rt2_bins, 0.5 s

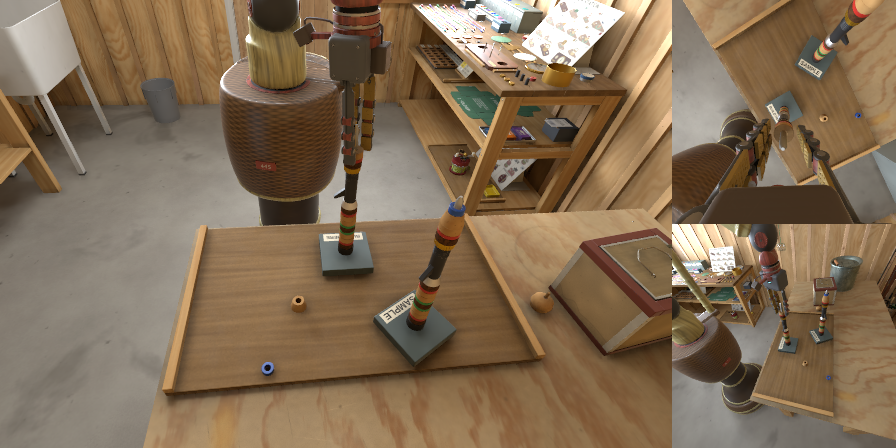R 488 281 300, 1 7 -100, 98 -18 0, 42. Camera 1018 332 622, -72 -10 -69, -18 98 4

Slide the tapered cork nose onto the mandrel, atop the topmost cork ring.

0 117 77 122 128 128 128 167
